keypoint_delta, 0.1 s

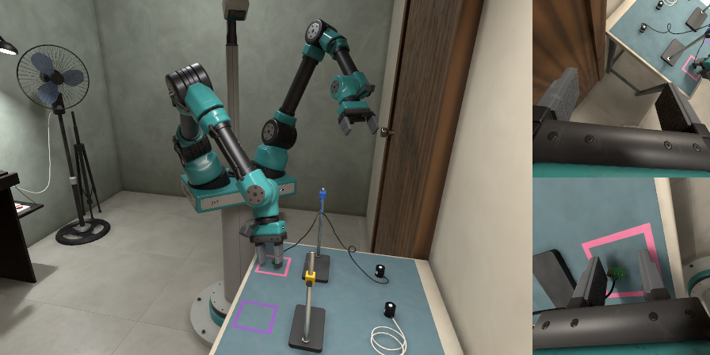R 19 549 807, 11 92 -37, -90 25 35, 41. L 324 240 1114, 22 64 -73, -95 -2 -30, 94. Camera 573, 0 35 94, 100 -1 0

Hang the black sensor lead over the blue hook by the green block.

R498503501504499499496501502 L500500500
